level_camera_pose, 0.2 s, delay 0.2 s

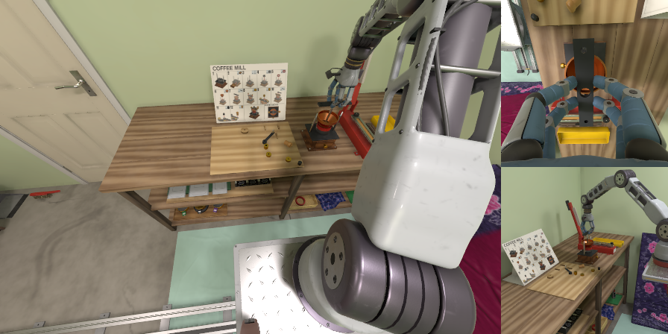R 377 435 666, 0 100 -1, -11 1 99, 20, tips 18 -17 146, 18 19 147, -18 20 146, -18 -17 146. Base. Head -6 54. Camera 672, 0 81 58, 100 0 0
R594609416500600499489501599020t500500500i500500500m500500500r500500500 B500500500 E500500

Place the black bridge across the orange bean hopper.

R594610417499600499490501600005t500515493i500476490m500478491r500522490
